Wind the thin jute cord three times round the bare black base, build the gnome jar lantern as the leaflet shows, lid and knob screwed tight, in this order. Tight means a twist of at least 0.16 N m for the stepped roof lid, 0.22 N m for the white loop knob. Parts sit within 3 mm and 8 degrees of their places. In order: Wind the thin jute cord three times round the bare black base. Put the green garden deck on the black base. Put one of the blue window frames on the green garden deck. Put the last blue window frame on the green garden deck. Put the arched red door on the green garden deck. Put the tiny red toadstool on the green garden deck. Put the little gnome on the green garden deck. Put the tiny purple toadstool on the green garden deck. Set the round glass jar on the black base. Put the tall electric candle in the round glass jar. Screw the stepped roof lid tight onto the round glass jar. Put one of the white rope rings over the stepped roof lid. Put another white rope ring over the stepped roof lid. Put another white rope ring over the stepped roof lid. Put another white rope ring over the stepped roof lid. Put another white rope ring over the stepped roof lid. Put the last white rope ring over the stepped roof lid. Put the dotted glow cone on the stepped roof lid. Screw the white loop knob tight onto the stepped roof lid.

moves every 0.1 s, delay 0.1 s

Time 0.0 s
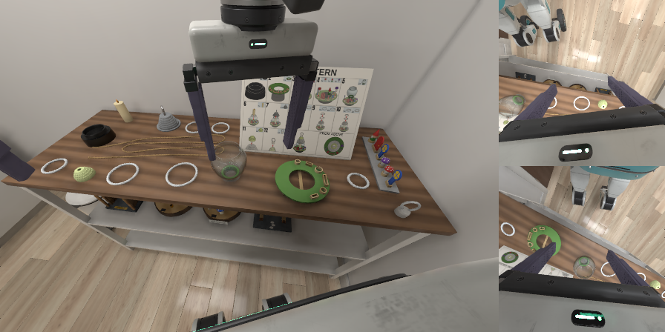C548 R501549306500600500402500479128e575494302 L395550288500600500402500479128e378490215 E487547

hold
R500498500 L500498500
R500493500e500493500 L500493500e500493500
R500485500e500485500 L500485500e500485500
R500479500e500480500 L500479500e500480500
R500475500e499478499 L500475500e501478500
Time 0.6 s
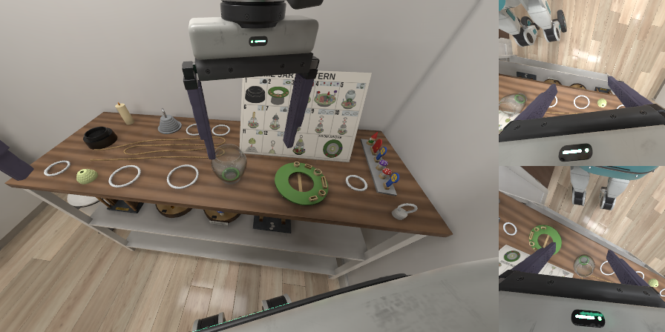C548 R501549306500600500402500479128e575495302 L395549288500600500402500479128e378491215 E487547

R500477500e500479499 L500477500e501478500
R500480500e500480500 L500480500e500480500
R500480500e500480500 L500480500e500480500
R500480500e500480500 L500479500e500480500
R500480500e500480500 L500480500e500480500
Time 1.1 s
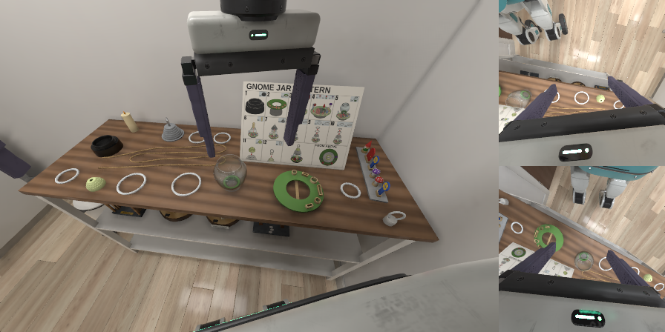C548 R501548306500600500402500479128e575494302 L395548288500600500402500479128e379491215 E487547

R500480500e500480500 L500481500e500480500
R500481500e500480500 L500482500e500480500
R500481500e500480500 L500481500e500480500
R500482500e500481501 L500481500e499481500
R500486500e501482501 L500485500e498482500
